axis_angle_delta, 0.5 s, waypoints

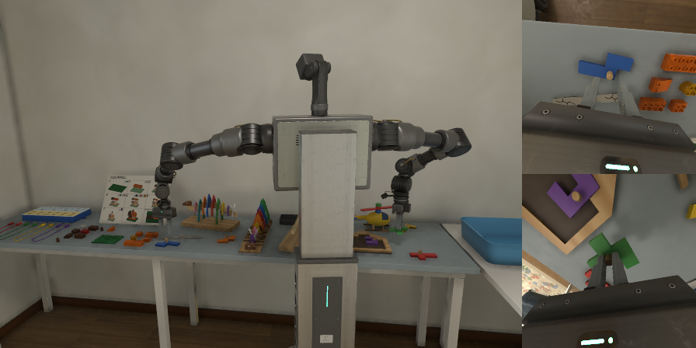R 298 -429 843, 1 0 -100, 82 -57 1, 12. L 374 714 812, 0 0 -100, 32 95 0, 33. Base. Camera -1293 215 1450, 98 1 -21, 0 -100 -2

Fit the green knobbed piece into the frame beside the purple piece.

right position: 1.1 14.6 -1.8; rotation: 0.12 0.03 0.99 3.7; gripper: 0.0
left position: 0.0 0.0 -0.1
base: 0.0 0.0 0.0
